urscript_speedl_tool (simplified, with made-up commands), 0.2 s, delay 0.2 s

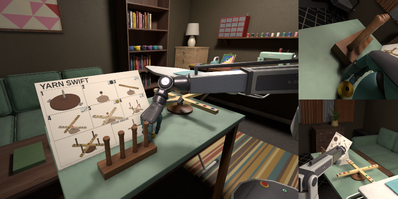R 18 383 579, -1 100 0, -62 -1 -78, 38, tips 15 21 122, 23 74 123, 6 74 123, -9 31 79, -19 32 71. Base. Camera 400, 0 36 93, 100 0 0

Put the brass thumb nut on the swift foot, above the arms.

speedl(in_tool([0.000, 0.000, 0.000, 0.00, 0.00, 0.00]), a=5)
rq_move(191)
set_thumb([0.001, 0.008, 0.001])
set_index([0.000, 0.000, 0.000])
set_middle([0.000, -0.018, 0.000])
set_ring([0.000, 0.000, 0.000])
set_little([0.000, 0.000, 0.000])
set_base([0.000, 0.000, 0.00])
